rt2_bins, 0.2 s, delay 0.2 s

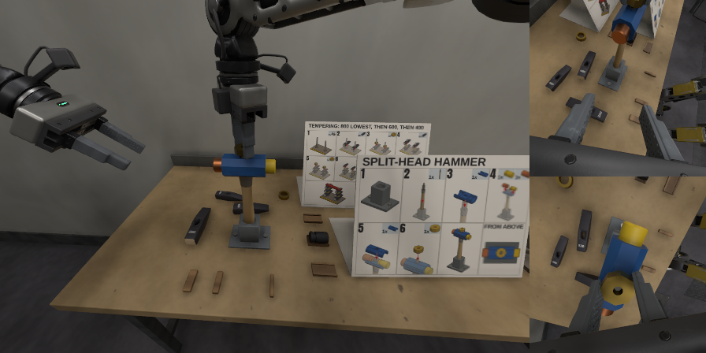R 461 -46 299, 0 0 -100, -96 -29 -1, 35. L 473 171 302, -5 -71 -70, -100 6 0, 55. Base. Head -12 35. Camera 126 -18 460, 80 -17 -57, -21 -98 0

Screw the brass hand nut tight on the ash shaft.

0 128 128 128 128 127 107 140 128 128 128 128 128 128 129 128 128 128 128 128
